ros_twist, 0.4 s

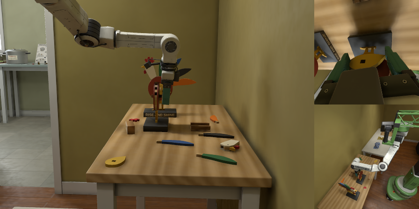R 720 353 931, -7 18 -98, 0 -98 -18, 85. Base. Camera 767 -1060 1175, -6 98 -19, 100 6 0

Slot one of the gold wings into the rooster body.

twist: {linear: {x: -0.012, y: 0.002, z: -0.002}, angular: {x: 0.00, y: 0.00, z: 0.00}}
gripper: {position: 0.076}
cmd_vel: {linear: {x: 0.000, y: 0.000}, angular: {z: 0.000}}
